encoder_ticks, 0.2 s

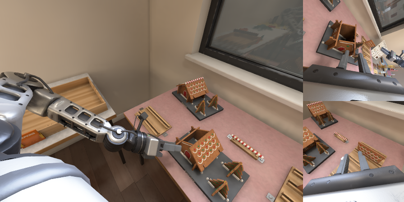R joints 69 105 -108 129 -7 -11 -110, 371 -362 176, 79 24 -57, 40 -90 18, 28. L joints 55 66 -107 131 -39 -22 -40, 343 85 144, 54 -73 -41, -37 -65 67, 28. Torso joints 466. Base. Camera 111 43 566, 63 38 -67, 51 -86 0
2833,3247,818,3521,1966,1925,793,28,2679,2799,836,3542,1605,1799,1592,28,466,0,0,2048

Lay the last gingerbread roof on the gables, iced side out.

2880,3290,765,3416,1882,2106,773,28,2724,2913,840,3563,1577,1886,1544,28,466,0,0,2048
